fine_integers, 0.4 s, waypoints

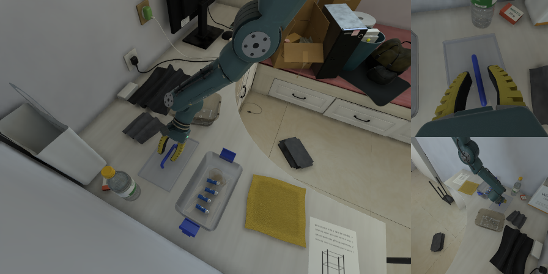R 251 176 44, 16 59 -79, 98 0 20, 38. Base. Camera -22 400 687, 23 -48 -85, -89 -45 1
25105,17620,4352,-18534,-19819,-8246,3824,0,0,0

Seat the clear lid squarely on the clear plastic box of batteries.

25101,17597,4263,-18531,-19921,-8197,0,-59,5,0
